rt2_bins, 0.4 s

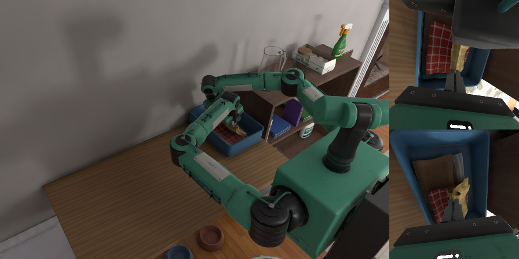R 738 -182 146, -4 -38 -92, -2 -92 38, 3. L 631 -180 145, 13 -38 -92, -3 -92 38, 3. Base. Camera -169 749 1158, 57 -49 -66, -62 -78 4

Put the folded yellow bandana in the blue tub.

0 128 145 109 124 128 128 245 128 145 109 125 130 127 247 128 128 128
